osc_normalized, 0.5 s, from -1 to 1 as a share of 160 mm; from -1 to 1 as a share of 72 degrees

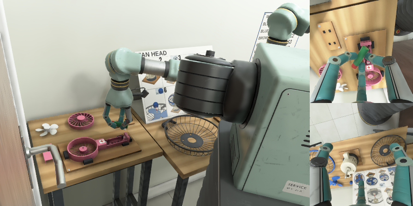R 453 10 251, 0 0 -100, 0 100 0, 142, tips 0 -82 147, 71 41 147, -71 41 147. L 325 468 78, 0 -1 -100, -46 -89 1, 21, tips 0 18 146, 17 -10 147, -15 -7 145. Base. Camera -375 237 608, 85 13 -50, 21 -97 10

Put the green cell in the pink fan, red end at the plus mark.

[0.000, 0.000, 0.000, 0.000, 0.000, 0.000, -1.00, 0.000, 0.000, 0.000, 0.000, 0.000, 0.000, 0.000, 0.000, 0.000, -0.146, -0.029, -0.088, 0.005, 0.000, 0.420, 0.92, 0.000, -0.001, -0.006, 0.004, 0.006, -0.002, 0.006, -0.012, -0.002, 0.000, 0.000, 0.000]
